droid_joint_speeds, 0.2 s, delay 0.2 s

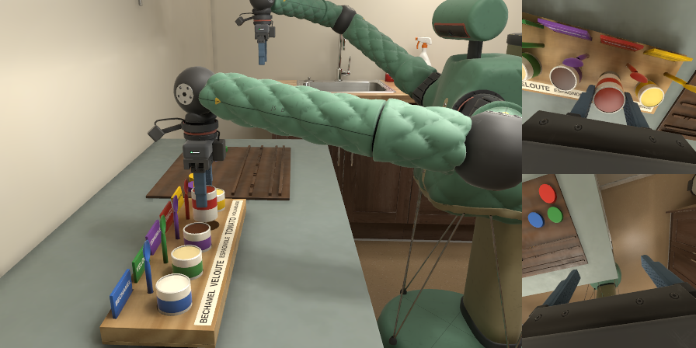R joints 133 46 -109 103 -60 97 -127, 703 -230 294, 0 0 -100, 0 -100 0, 110. L joints 113 68 -104 92 98 -97 23, 769 576 100, 0 0 -100, 0 -100 0, 50. Torso joints 476. Base. Camera 596 1368 429, 7 -94 -34, -100 -7 -1

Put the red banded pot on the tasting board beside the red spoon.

[0.00, 0.00, 0.00, 0.00, 0.00, 0.00, 0.00, 0.00, -0.01, 0.00, 0.00, 0.00, 0.00, 0.01, 0.00, 0.59, 0.000, 0.000, 0.000, 0.00]
